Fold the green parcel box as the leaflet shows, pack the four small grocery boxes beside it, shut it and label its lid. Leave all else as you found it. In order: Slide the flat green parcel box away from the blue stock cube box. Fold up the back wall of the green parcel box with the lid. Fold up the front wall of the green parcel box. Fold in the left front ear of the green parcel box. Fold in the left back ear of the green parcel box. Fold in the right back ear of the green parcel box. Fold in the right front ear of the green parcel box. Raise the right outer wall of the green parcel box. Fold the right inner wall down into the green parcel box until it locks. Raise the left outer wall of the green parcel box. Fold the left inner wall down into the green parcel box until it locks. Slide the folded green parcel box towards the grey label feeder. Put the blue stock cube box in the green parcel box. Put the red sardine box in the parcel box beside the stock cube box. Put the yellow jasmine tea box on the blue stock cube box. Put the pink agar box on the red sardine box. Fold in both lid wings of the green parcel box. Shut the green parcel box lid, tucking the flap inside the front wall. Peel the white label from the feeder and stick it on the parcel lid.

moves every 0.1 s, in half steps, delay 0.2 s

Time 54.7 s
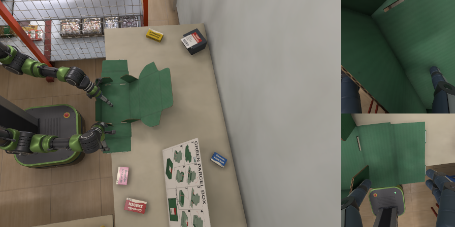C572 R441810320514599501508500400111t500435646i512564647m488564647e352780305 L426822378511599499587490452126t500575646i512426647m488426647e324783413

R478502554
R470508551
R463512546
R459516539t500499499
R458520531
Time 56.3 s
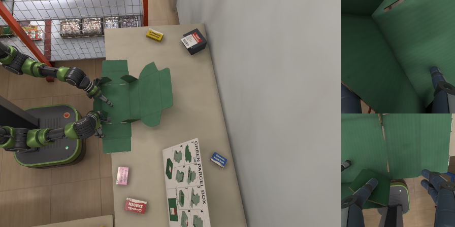C572 R435807334514599501508500400080t500453648i512551649m488551649e346781309 L426822378511599499587490452126t500575645i512426647m488426647e324783413

R445444480502500475500t500480499i500511498m500511498
R425476481504500465500t500489501i500502499m500502499
R419504481505500461500t500483501i500510500m500511500
R428518476508502458500t500497500i500501500m500501500
R451530469514504461500t500492500i500507500m500507500
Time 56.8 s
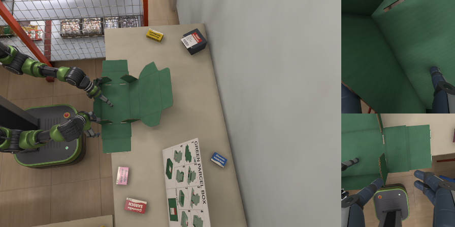C572 R428795329529596503508500400061t500461646i512540647m488539647e340783308 L426822378511599499587490452126t500575646i512426647m488426647e323783413

R473538460519506461500t500496500i500504500m500503500
R493546453523506463500 Lt500492503
R500550449525508465500 L497512503504502507500
R506552447526508466500 L499512508504512507500
R506552444526508466500 L503512513507522507500
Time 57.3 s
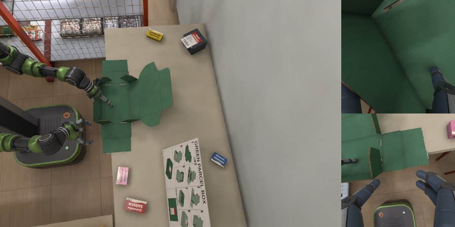C572 R420802322556582513506511401073t500454646i512544647m488544647e310783309 L426822378510599499587490452126t500575646i512426647m488426647e324783413

R508552442525508465500 L505512517507528507500
R509556450523508466500 L507510517507532507500
R511566474519506473500 L509510519507532507500
R514578501515504481500 L510510518507532507500
R514586519512502487500 L510512518507534507500
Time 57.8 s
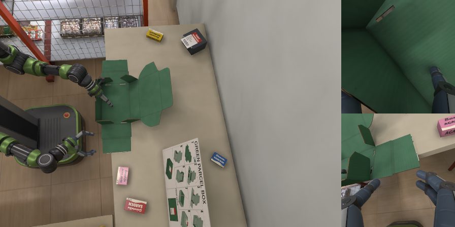C572 R422813311575562523506529404073t500454645i512544647m488544647e303781316 L428822381511599499578491438126t500575646i512426647m488426647e325783413

R513586526509502489500 L510512518507532507500
R509560519506500492500 L506512513505524506500
R505532512
hold
hold
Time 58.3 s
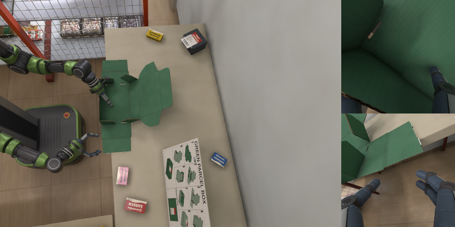C572 R425829314581553527507536407073t500454645i512544647m488544647e305782315 L430822383511599498564492424126t500575646i512426647m488426647e329782413

hold
R524510506500514500500
R545518508501528501500
R546504507507532499500
R530480500516528500500
R511452498527522497500
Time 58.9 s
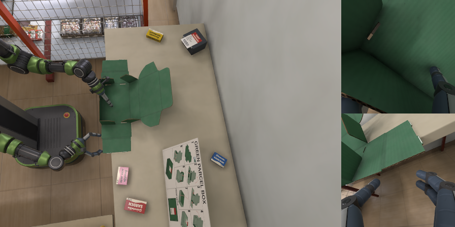C572 R429831315582553522502536407073t500454645i512544647m488544647e306782314 L430822384511599498564492423126t500575646i512426647m488426647e330782413

R504436499536516495500
R502428506541510495500 Lt500492503
R503426513543506494500
R513428523540500497500 Lt500491503
R521432530537494497500
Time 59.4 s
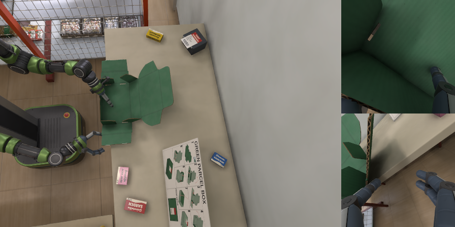C572 R433823315586548518488553416071t500456645i512544647m488544647e303781313 L431822384511599498564492424126t500576645i512426647m488426647e330782413

R532436536533488501500t500498500
R540442539530486500500 Lt500490504
R547450544525484502500t500497500
R550458547520486501500
R552464550517486501500 Lt500490504
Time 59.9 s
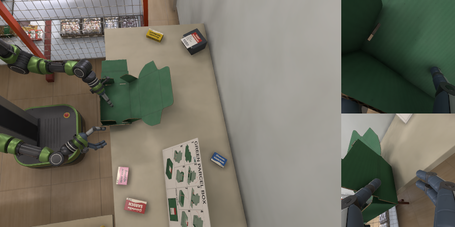C572 R438808321585540534492574433072t500455645i512544647m488544647e307782312 L431822384510599498564492424126t500576645i512426647m488426647e330782413

R552468553515486502500
R553476554513486502500
R553488554508486501500 Lt500489504
R552502556503484500500
R549512553497482503500
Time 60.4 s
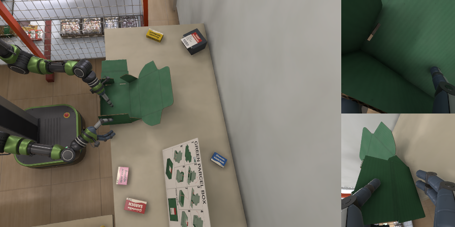C572 R449800332580536548497582443073t500454645i512544647m488544647e319784308 L431822384510599498564492424126t500576645i512426647m488426647e330782413

R542522548487478506500
R536528540475476508500t500503500i500497500m500497500
R525524528471480507500t500509500i500494500m500494500 Lt500489504
R516518518471488504500t500523497i500484498m500484498 Lt500489505
R508510509479496503500t500535491i500474495m500474495
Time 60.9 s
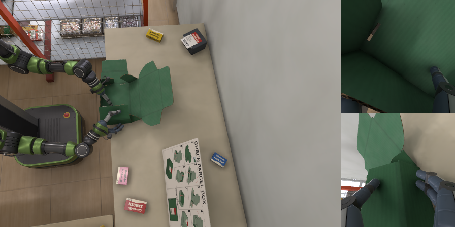C572 R459803343572540557504580440073t500453645i512544647m488544647e334783306 L431822384511599498564492424126t500576645i512426647m488426647e330782413

Rt500525494i500483497m500480497
Rt500507499i500497500m500488499
Rt500494503i500510503m500495500
Rt500487503i500515502m500500501
Rt500485503i500515502m500504501
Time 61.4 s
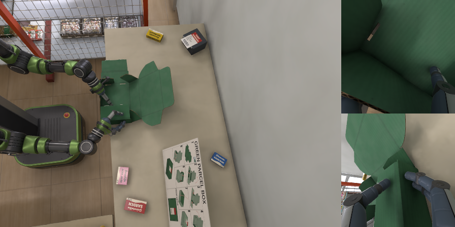C572 R461805344568549554505571429036t500476642i512522644m488536646e338783306 L431822384511599498564492424126t500575646i512426647m488426647e330782413

Rt500488501m500505500 Lt500489503
Ri500506500
Rm500502500
hold
Rt500499501i500501500 L494508502t500490502m500503500
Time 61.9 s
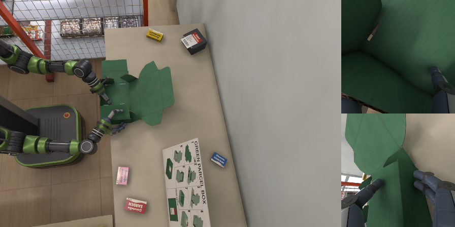C572 R461806345568549555505571429063t500460645i512540647m488540646e338783306 L431822384511599498564492424126t500575645i512426647m488426647e330782413

Rt500499501i500501500 L494490502t500490503i500505502m500505502
L494466502t500482506i500513504m500512504
L494442502505502506500t500474507i500519505m500517505
L497426500t500479505i500516504m500515504
L497420500t500486501i500512502m500512502
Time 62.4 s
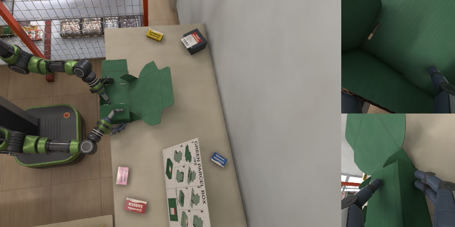C572 R461806345568549555505571430067t500457646i512541647m488541647e338783306 L430821384509600499564493423120t500568647i512431648m488431648e330782413

L499422501t500494499i500506500m500506500
L505426506501504501500t500499499i500502499m500502499
Rt500502499 L516430512500508503500t500500499i500501499m500501499
L530444522500516503500t500501499i500500499m500500499
L544458528500522503500t500499499i500501499
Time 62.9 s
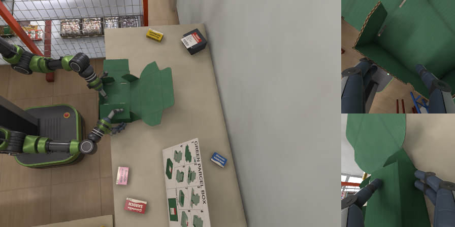C572 R461806345568549555505571430068t500456646i512541647m488541647e338783306 L430805384508600501563496423081t500546651i512448651m488449652e335781412

L550474533501526501500t500499498i500502498m500502498
Rt500503500 L553480536501528501500t500498498i500503498
L553484536501528501500t500512496i500492497m500491496
L554484537500526503500t500508497i500496497m500495497
L553484536501526501500t500504498i500499498
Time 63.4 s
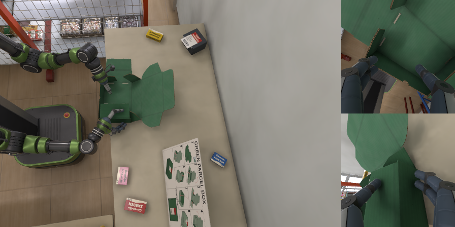C572 R461806345568549555505571430068t500457645i512541647m488541647e338783306 L439796390506600500551497414077t500545649i512450649m488451650e348776413

R497500500t500503501 L554484537501526501500i500504499m500504499
L553484536501528501500t500497500i500504500
Rt500504501 L553484536501528501500t500496500i500505500m500505500
L553484536501526501500i500505500m500505500
L553486536501526501500t500496500i500505500m500507500
